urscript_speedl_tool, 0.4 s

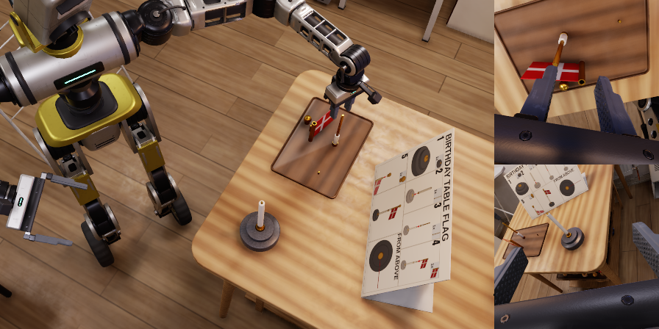R -358 1026 464, 91 40 -6, -19 30 -93, 110. L 268 1212 867, 0 100 0, -83 0 -55, 40. Camera 1434, 1 87 50, 100 -1 0

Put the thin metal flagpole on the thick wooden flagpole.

speedl(in_tool([0.000, 0.000, 0.000, 0.00, 0.00, 0.00]), a=5) # right
rq_move(0) # right
speedl(in_tool([-0.014, -0.054, 0.048, 0.01, -0.01, -0.55]), a=5) # left
rq_move(162) # left
